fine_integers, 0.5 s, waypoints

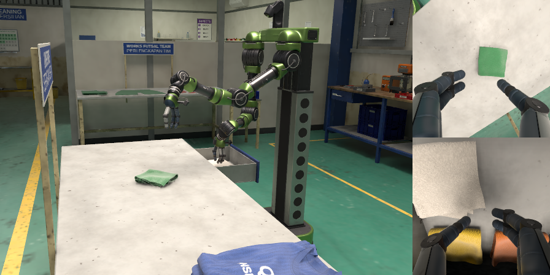R 382 -49 715, 10 -1 -99, -17 99 -2, 37, tips 0 -28 146, 12 27 146, -12 27 146. L 796 397 1052, 11 12 -99, 64 75 16, 56, tips 0 37 145, 12 -36 147, -12 -36 147. Base. Camera 1231 2202 1441, -31 -92 -23, -95 32 1
38233,-4887,71546,-2571,30305,-246,3715,0,-2754,14582,1152,2665,14618,-1151,2678,14649,79600,39678,105205,10563,28883,2301,5623,0,3705,14514,1152,-3633,14669,-1151,-3624,14655,0,0,0

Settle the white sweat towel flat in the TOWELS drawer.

37799,-3707,70372,-3725,31132,13,3752,0,-2754,14591,1151,2697,14609,-1152,2712,14689,79600,39681,105210,10564,28884,2306,5675,0,3770,14520,1151,-3625,14676,-1151,-3617,14662,-11,-3,1
